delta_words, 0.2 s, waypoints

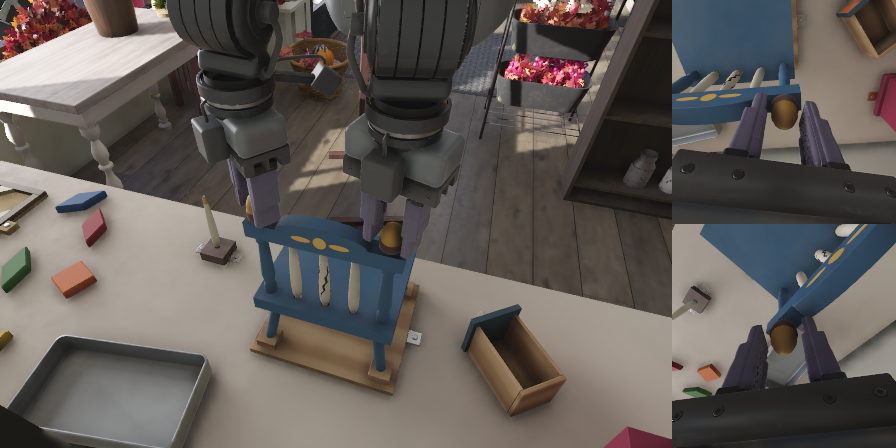R -92 312 374, 0 100 0, 55 0 -84, 36. L 57 312 323, 0 100 0, 83 0 -56, 34. Base. Camera 587, 0 68 73, 100 1 0

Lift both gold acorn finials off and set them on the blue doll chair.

R right 0 cw 27 close 1 L right 0 cw 27 B500500500
